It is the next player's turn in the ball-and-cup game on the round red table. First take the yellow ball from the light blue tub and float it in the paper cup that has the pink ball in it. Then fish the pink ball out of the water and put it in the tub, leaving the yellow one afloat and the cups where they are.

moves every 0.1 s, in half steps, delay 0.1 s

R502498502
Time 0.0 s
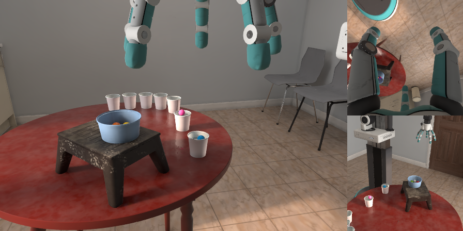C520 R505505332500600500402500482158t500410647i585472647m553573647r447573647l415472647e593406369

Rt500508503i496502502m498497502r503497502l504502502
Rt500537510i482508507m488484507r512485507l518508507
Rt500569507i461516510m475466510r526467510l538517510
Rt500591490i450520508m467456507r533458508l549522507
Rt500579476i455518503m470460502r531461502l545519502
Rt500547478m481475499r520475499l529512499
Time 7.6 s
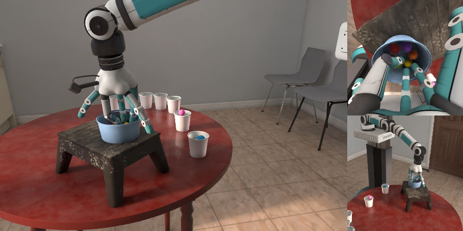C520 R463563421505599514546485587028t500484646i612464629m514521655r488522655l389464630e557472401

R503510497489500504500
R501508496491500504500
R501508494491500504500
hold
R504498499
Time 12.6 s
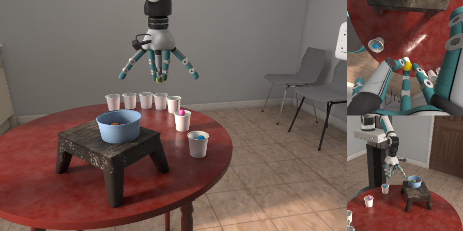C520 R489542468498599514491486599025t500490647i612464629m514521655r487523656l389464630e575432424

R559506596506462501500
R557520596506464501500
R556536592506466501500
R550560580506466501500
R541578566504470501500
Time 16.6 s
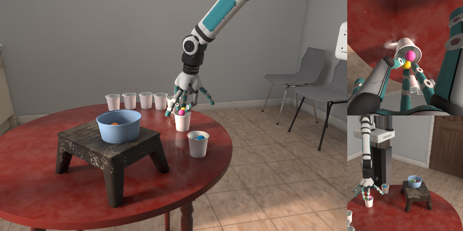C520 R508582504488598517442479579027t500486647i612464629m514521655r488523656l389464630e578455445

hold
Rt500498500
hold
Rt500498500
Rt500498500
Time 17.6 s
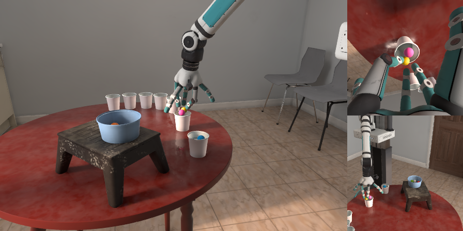C520 R507575503492599514457484589030t500482647i612464629m514521655r488523656l389464630e577453444

R486478487477578493500r499500500
R489484485476578497500
R493488484477576501500
R497492485481566502500
R499496487487546503500
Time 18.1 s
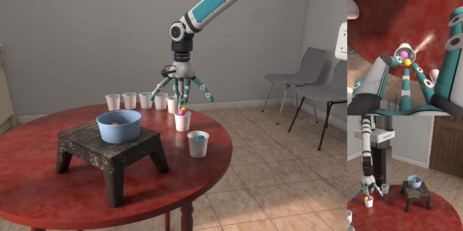C520 R504572500499600497520503598030t500482647i612464629m514521655r487523656l389464630e577462445

R500496490491528502500
R503496495496514501500
hold
R502498498
hold
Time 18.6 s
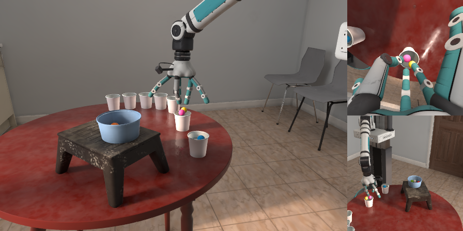C520 R504572498497600492538509592030t500482647i612464629m514521655r487523656l389464630e577463446

hold
hold
R503506497500494502500
R503518495500488500500
R505524495500486500500
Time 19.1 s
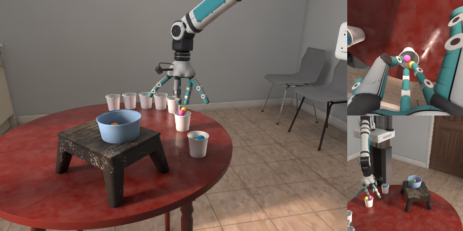C520 R504573498496600492535509593030t500482647i612464629m514521655r487523656l389464630e577464446

R504524493500488500500
R503522495
R501518494
R501512496
R501512494
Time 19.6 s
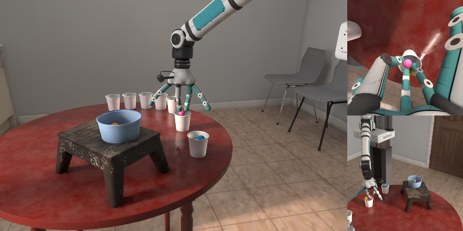C520 R504580497498600491529509595030t500482647i612464629m514521655r487523656l389464630e576469446

R501512494
R501510496
hold
hold
hold
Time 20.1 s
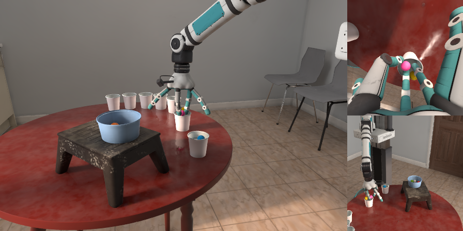C520 R504583496497600492529509595030t500482647i612464629m514521655r487523656l389464630e576471446

hold
hold
Rt500503500
hold
hold
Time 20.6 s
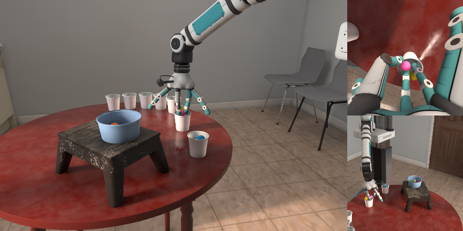C520 R504583496497600492529509595030t500483647i612464629m514521655r487523656l389464630e576471446

Rt500503500
Rt500503500
hold
Rt500503500
Rt500503499
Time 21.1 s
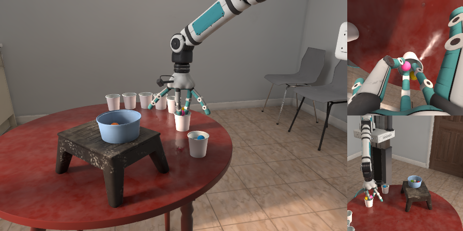C520 R504583496497600492529509595027t500487647i612464629m514521655r487523656l389464630e576471446

hold
Rt500503499
Rr501499500
hold
Rt500501500r502498499
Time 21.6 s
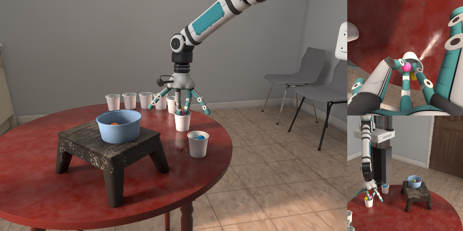C520 R504583496497600492529509595026t500491646i612464629m514521655r486525656l389464630e576471446

R504486499
R504474499
R502462498
R502454498
R501436496502500500500
